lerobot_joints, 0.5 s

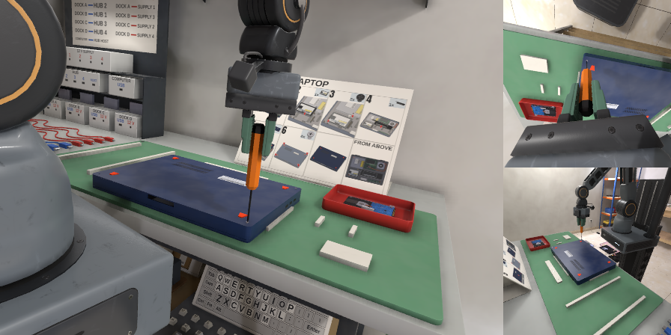R joints 7 5 131 0 44 -38, 380 -37 160, 1 0 -100, -53 85 0, 18. Torso joints 540. Base. Camera -9 -317 257, 78 57 -27, 61 -78 12
{"j1.pos": 6.5, "j2.pos": 4.5, "j3.pos": 131.2, "j4.pos": -0.2, "j5.pos": 44.0, "j6.pos": -38.5, "grip.pos": 19, "t1.pos": 539.9, "forward.pos": 0.0, "left.pos": 0.0, "turn_left.pos": 0.0}

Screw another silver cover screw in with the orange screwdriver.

{"j1.pos": 7.7, "j2.pos": 4.9, "j3.pos": 131.3, "j4.pos": 0.1, "j5.pos": 43.4, "j6.pos": 30.1, "grip.pos": 9, "t1.pos": 539.6, "forward.pos": 0.0, "left.pos": 0.0, "turn_left.pos": 0.0}
